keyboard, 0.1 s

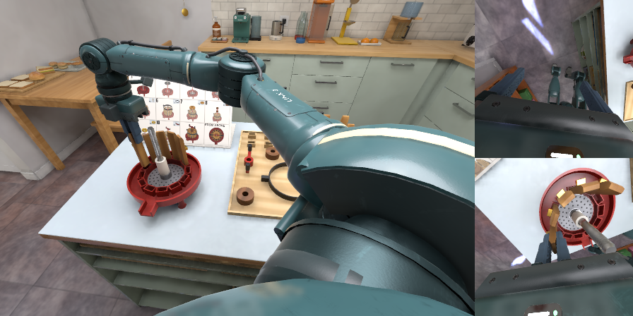R -284 326 459, 0 100 0, 93 0 -37, 11. L -438 170 -9, 0 100 0, 65 0 76, 110. Base. Head -50 41. Camera 512, 0 66 75, 100 0 0

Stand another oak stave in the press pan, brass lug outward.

R> f4 x5
